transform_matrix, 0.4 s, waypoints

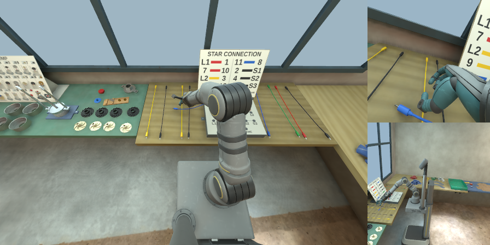R 570 176 51, 16 42 -89, 93 -36 0, 14, tips 14 21 91, 14 58 91, 5 37 62. Base. Head 0 57. Camera 10 159 664, 54 0 -84, 0 -100 0
matrix: 0.322 0.933 0.162 0.570 0.831 -0.361 0.424 0.176 0.454 -0.002 -0.891 0.051; gripper: 0.014; thumb: 0.014 0.021 0.091; index: 0.014 0.058 0.091; middle: 0.005 0.037 0.062
base: 0.000 0.000 0.000
head: -0.002 0.999

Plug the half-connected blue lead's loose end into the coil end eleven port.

matrix: 0.325 0.929 0.175 0.562 0.825 -0.369 0.429 0.182 0.463 0.005 -0.886 0.047; gripper: 0.017; thumb: 0.014 0.019 0.090; index: 0.014 0.060 0.091
head: -0.003 0.999
